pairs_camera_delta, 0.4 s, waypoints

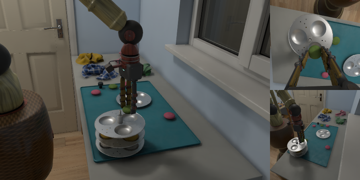R -21 59 907, -2 90 44, -48 -39 79, 46. Base. Camera 617, 3 -90 -43

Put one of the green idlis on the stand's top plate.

position x=-2 y=+6 z=+3 rotation rx=-0.1 ry=+0.0 rz=+0.0 grip=-1 | base forward=+0 left=+0 turn_left=+0.0
